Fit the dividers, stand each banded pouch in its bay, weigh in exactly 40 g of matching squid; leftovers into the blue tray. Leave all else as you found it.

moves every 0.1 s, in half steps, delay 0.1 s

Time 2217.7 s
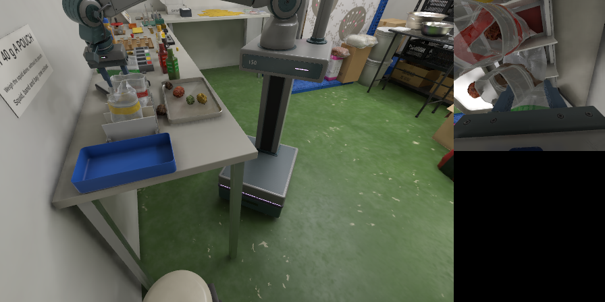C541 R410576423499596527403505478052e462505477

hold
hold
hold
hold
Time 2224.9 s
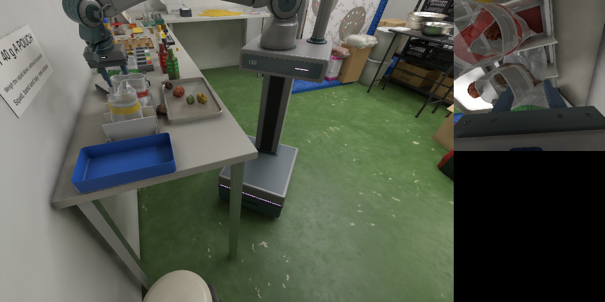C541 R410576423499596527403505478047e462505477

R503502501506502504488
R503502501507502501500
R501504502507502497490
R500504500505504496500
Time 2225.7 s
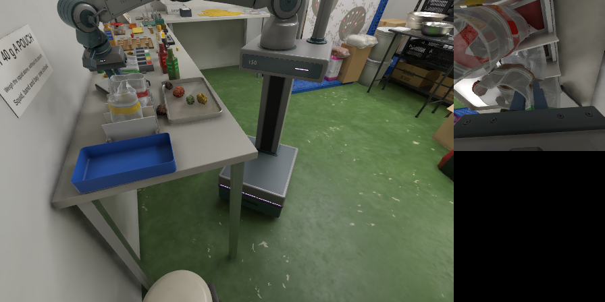C541 R410577423504594534402510484013e463507471

R501498502505510491500
R502500499504508494500
hold
R500498500
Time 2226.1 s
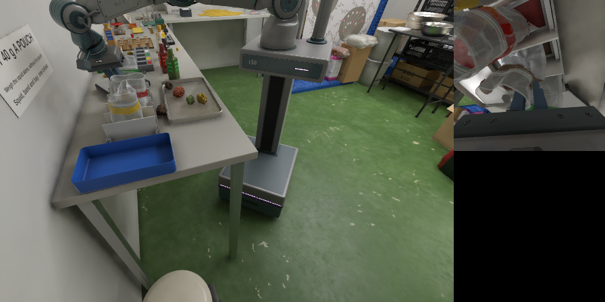C541 R410577423511593536402515491012e463510466

hold
hold
hold
hold
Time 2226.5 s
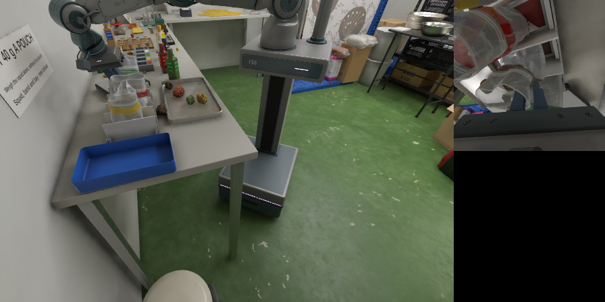C541 R410577423511592537402516491012e464510465

hold
hold
hold
hold
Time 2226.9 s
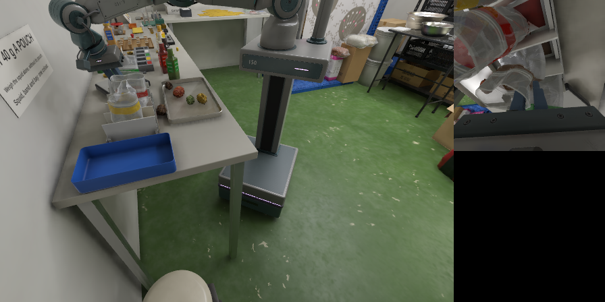C541 R410577423511592537402516491012e464510465

hold
hold
hold
hold
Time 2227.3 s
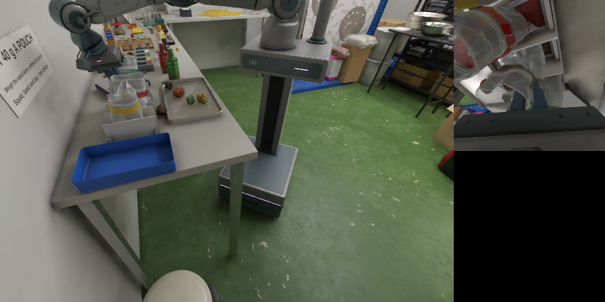C541 R410577423511592537402516491012e464510465

hold
Re497518508
R502502499e495534513
Re494540511
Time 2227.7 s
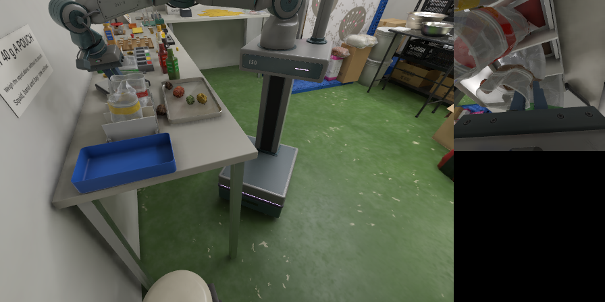C541 R410576423511592537402515491012e463511466

R501502502e495538509
R501500502e497538508
hold
hold
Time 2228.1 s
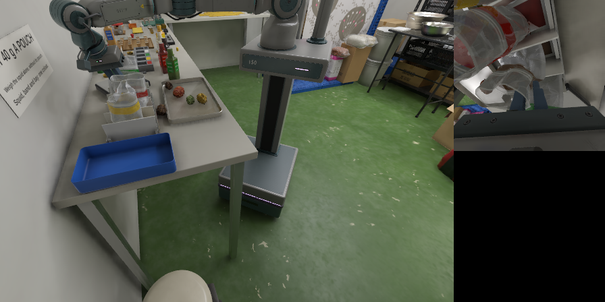C541 R410577423511593536402515491012e462519468

R502500499
Re503548497
R501502502
hold
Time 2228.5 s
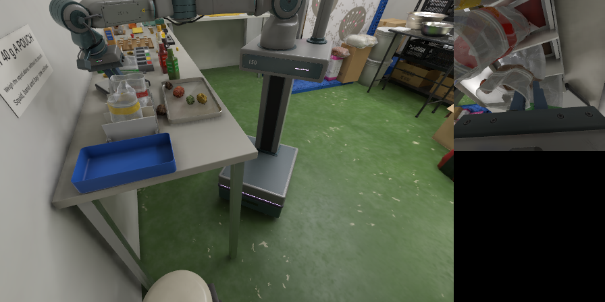C541 R411576423511593536402515491012e462523468

hold
hold
hold
hold
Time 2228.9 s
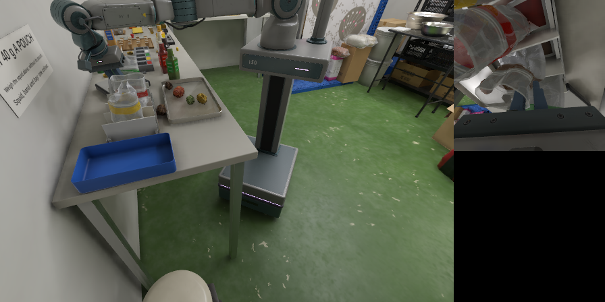C541 R410577423511593536402515491012e462526468

hold
hold
hold
hold
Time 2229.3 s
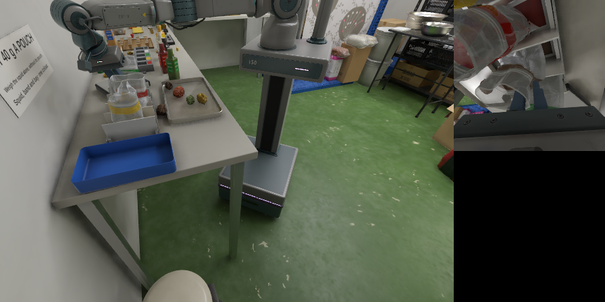C541 R410577423511593536402515491012e462526468

hold
hold
hold
hold
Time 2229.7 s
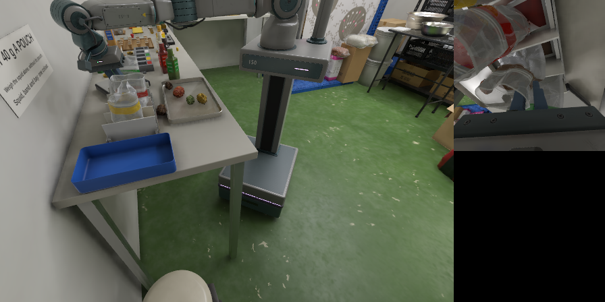C541 R410577423511593536402515491012e462526468

hold
hold
hold
hold
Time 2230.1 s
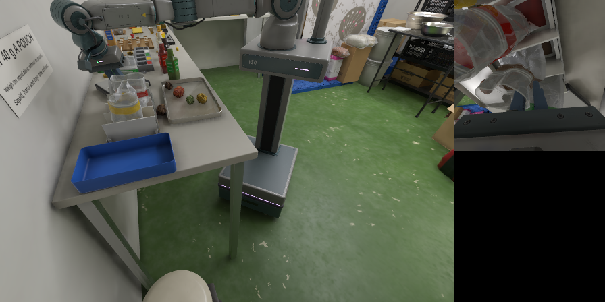C541 R410577423511593536402515491012e462526468

hold
hold
hold
hold
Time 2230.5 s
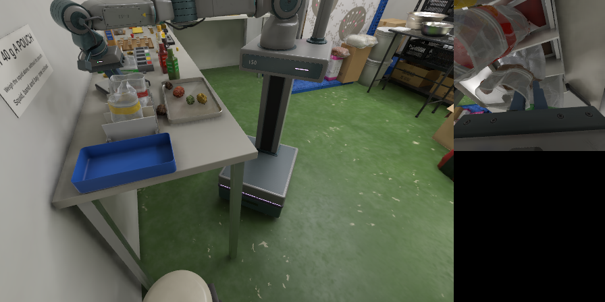C541 R410577423511593536402515491012e462526468

hold
hold
hold
hold
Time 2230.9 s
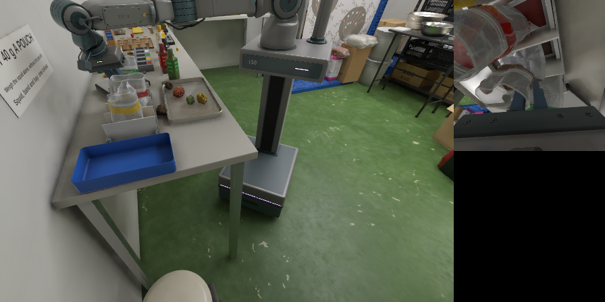C541 R410577423511593536402515491012e462526468

hold
hold
hold
hold
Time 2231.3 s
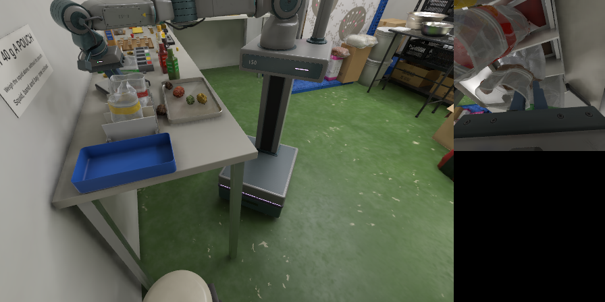C541 R410577423511593536402515491012e462526468

hold
hold
hold
hold
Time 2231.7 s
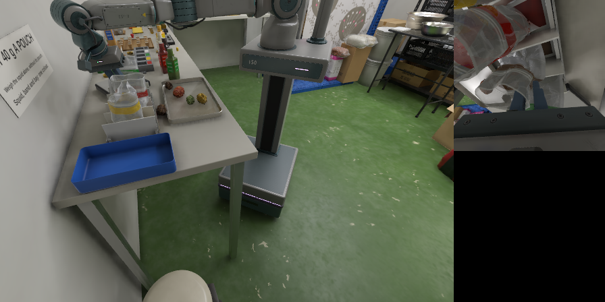C541 R410577423511593536402515491012e462526468

hold
hold
hold
hold
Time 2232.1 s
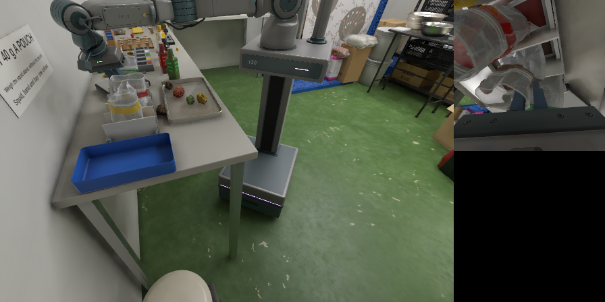C541 R410577423511593536402515491012e462526468

hold
hold
hold
hold
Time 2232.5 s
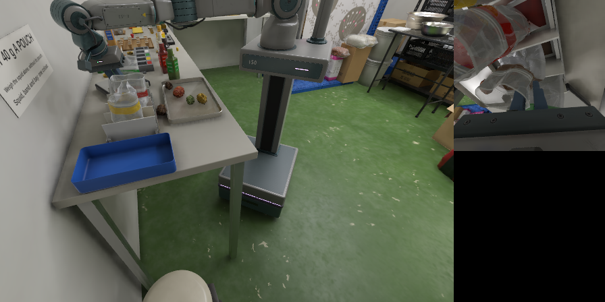C541 R410577423511593536402515491012e462526468

hold
hold
hold
hold
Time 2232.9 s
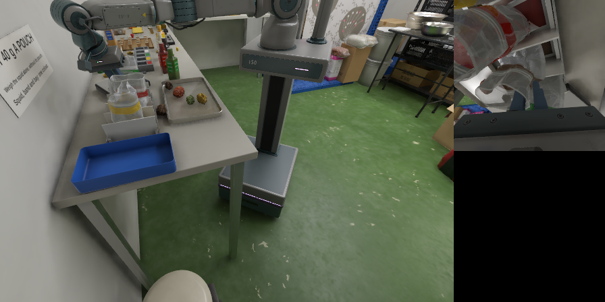C541 R410577423511593536402515491012e462526468

hold
hold
hold
hold
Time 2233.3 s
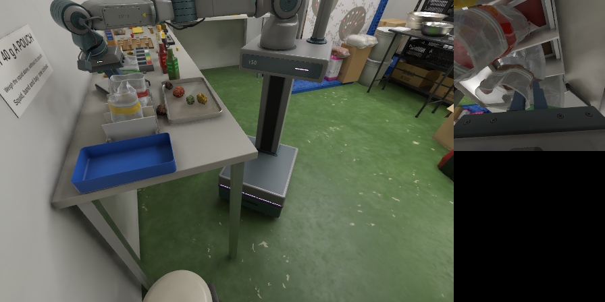C541 R410577423511593536402515491012e462526468

hold
hold
hold
hold
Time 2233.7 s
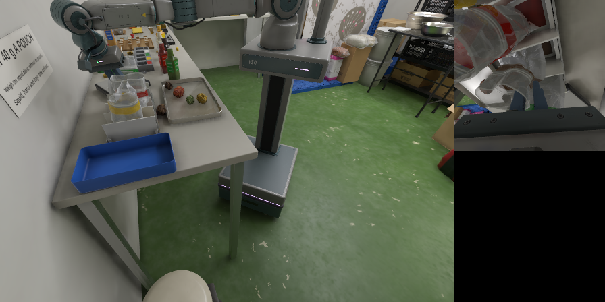C541 R410577423511593536402515491012e462526468

hold
hold
R504496498
R508494499
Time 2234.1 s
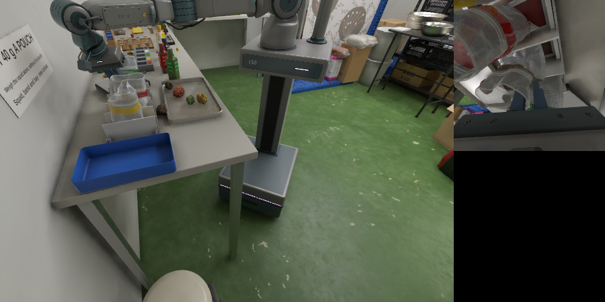C541 R410577423511593536402515491012e462526468

R509492500499500503500
R512494501498498505500
R512496501497496508500e494496535
R512498502497496508500e493488534
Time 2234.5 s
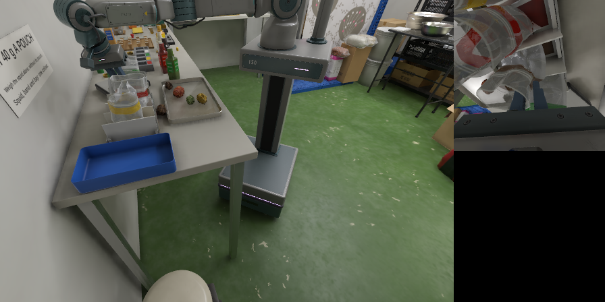C541 R413575423508593536401512490012e462526471

R507498501
hold
hold
hold
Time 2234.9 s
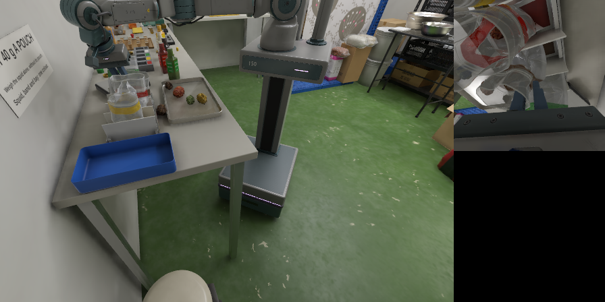C541 R414575423505594535401509488012e461525476

hold
hold
hold
hold
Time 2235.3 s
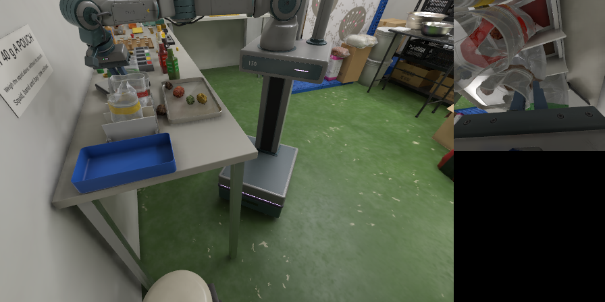C541 R414575423505594535401509488012e461525476

hold
hold
hold
hold
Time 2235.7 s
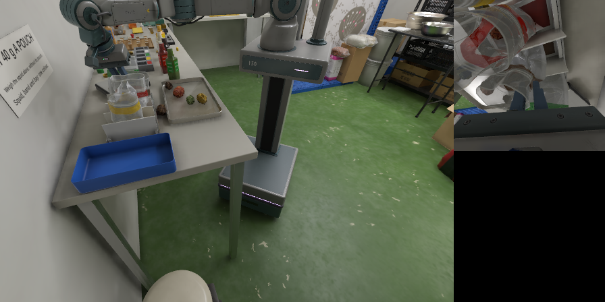C541 R414575423505594535401509488012e461525476

hold
hold
hold
hold
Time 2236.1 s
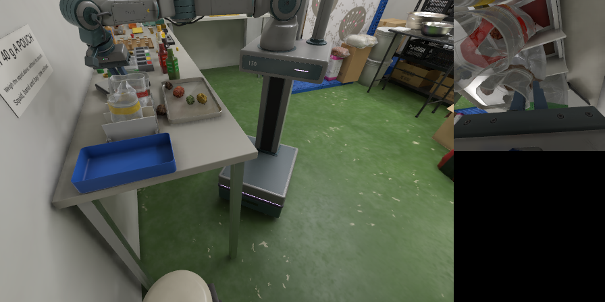C541 R414575423505594535401509488012e461525476

hold
hold
hold
hold
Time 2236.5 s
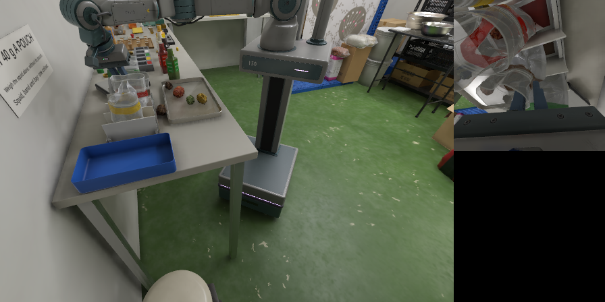C541 R414575423505594535401509488012e461525476

hold
hold
hold
hold
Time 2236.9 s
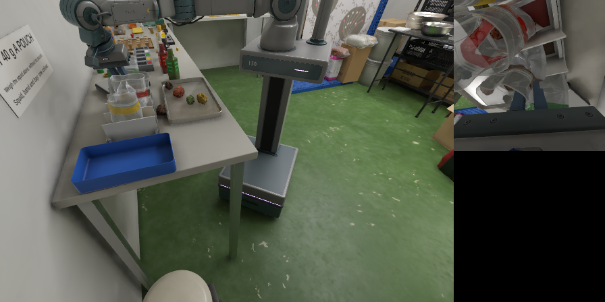C541 R414575423505594535401509488012e461525476

hold
hold
hold
hold
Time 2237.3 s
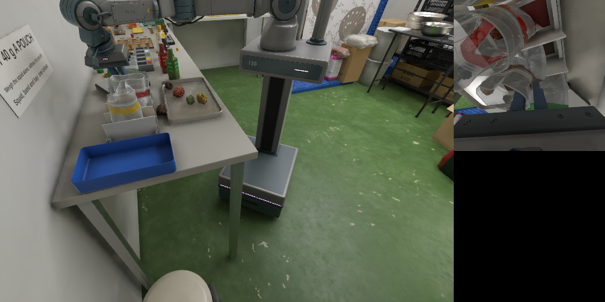C541 R414575423505594535401509488012e461525476

hold
hold
hold
hold
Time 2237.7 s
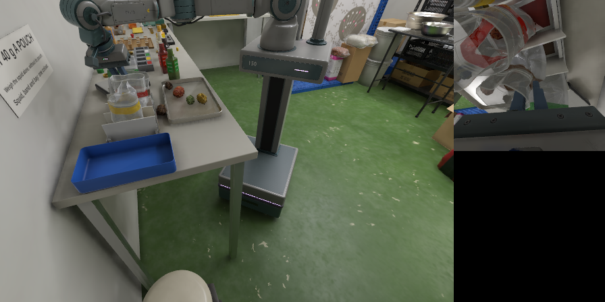C541 R414575423505594535401509488012e461525476

hold
hold
hold
hold
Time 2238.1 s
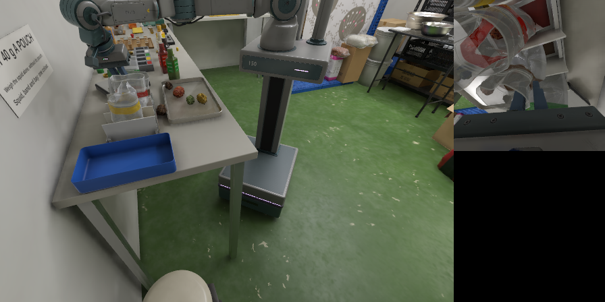C541 R414575423505594535401509488012e461525476

hold
hold
hold
hold
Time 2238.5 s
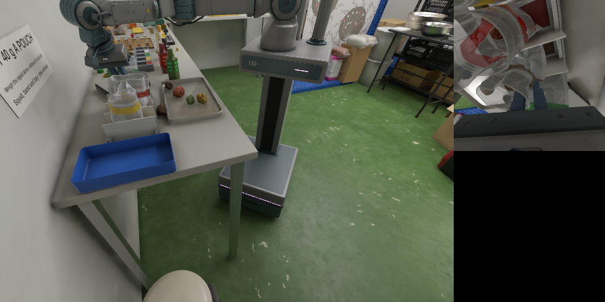C541 R414575423505594535401509488012e461525476

hold
hold
hold
hold
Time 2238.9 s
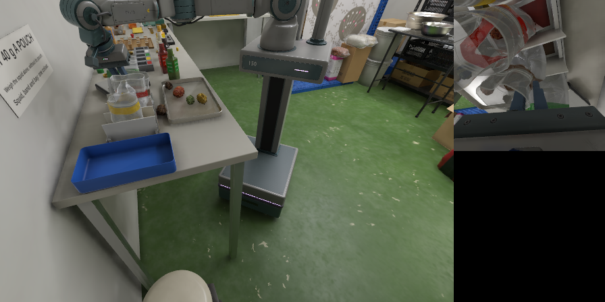C541 R414575423505594535401509488012e461525476

hold
hold
hold
hold
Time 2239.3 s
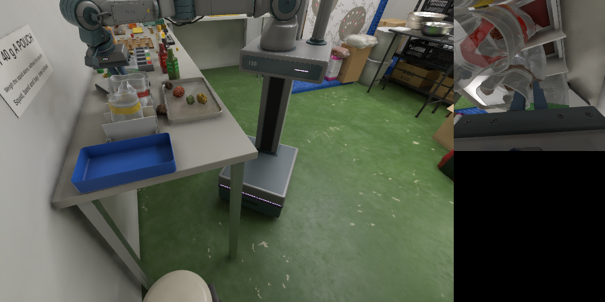C541 R414575423505594535401509488012e461525476

hold
hold
hold
hold
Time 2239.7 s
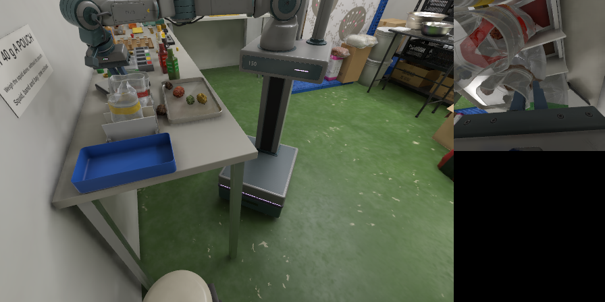C541 R414575423505594535401509488012e461525476

hold
hold
R504500500
R507500501e499494507
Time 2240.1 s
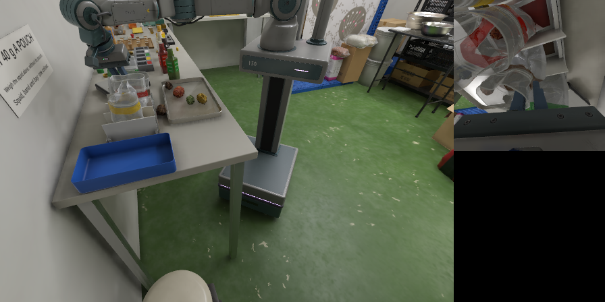C541 R414575423505594535401509488012e461525476

R507500501e500488509
R504500500500500500505e498484505
R499500498e499486498
R495500498500500500504e499488494
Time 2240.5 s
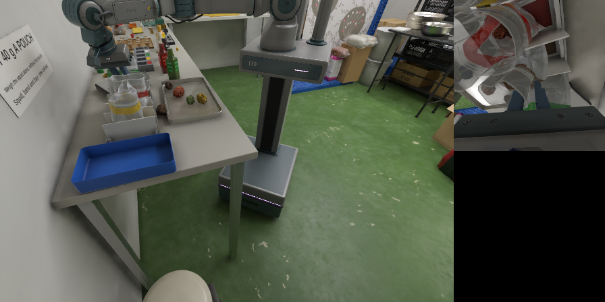C541 R415576424505594535401509488018e461523477

R492498497
R493500499500500500505
R493500499
R491500500500500500507
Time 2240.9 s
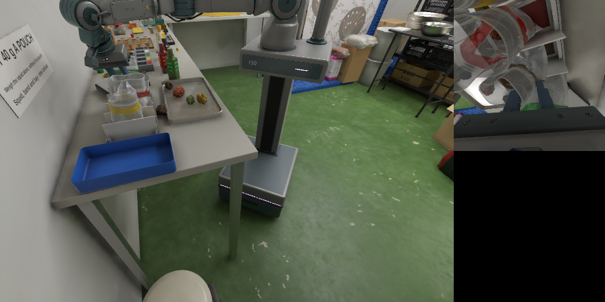C541 R414576423505594535401509489027e461521475

R493500499
R491500500500500500509
R490500498
R490500498e506462489
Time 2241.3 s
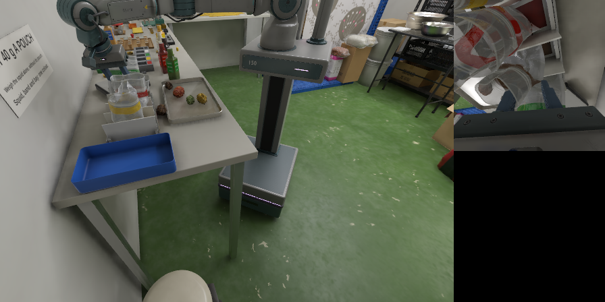C541 R412576423505594535401510489043e461521474

hold
hold
R500500500
hold
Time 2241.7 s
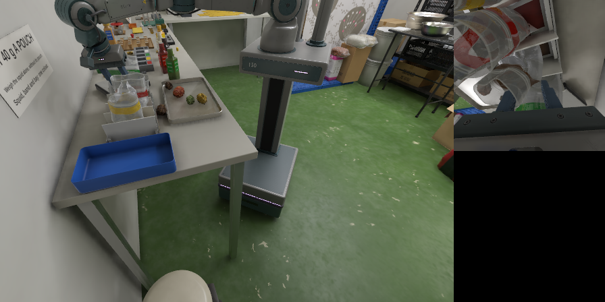C541 R411576423505594535401510488043e462516472

hold
hold
hold
hold
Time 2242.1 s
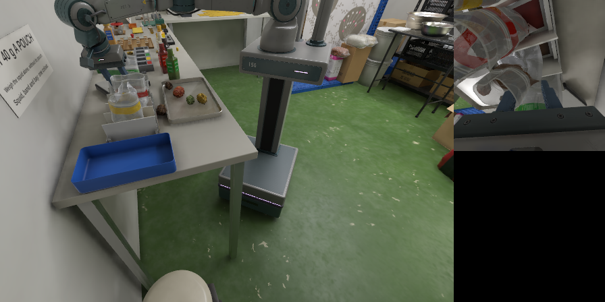C541 R411576423505594535401510489043e462517472

hold
hold
hold
hold
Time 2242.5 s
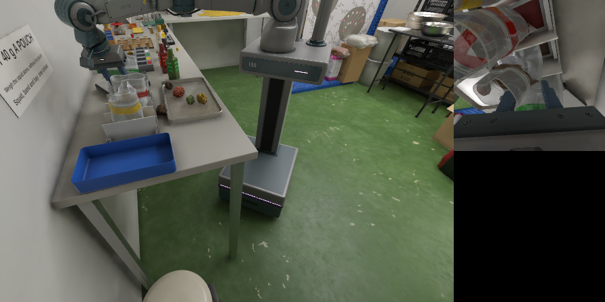C541 R411576423505594535401510489043e462517472

hold
hold
hold
hold
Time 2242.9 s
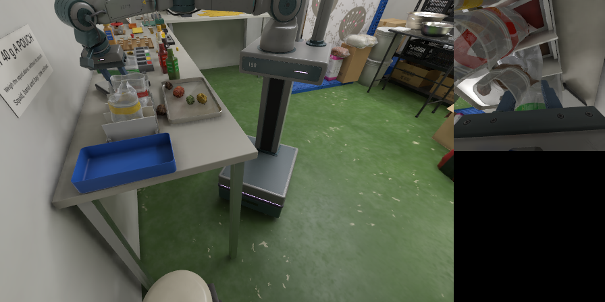C541 R411576423505594535401510489043e462517472

hold
hold
hold
hold
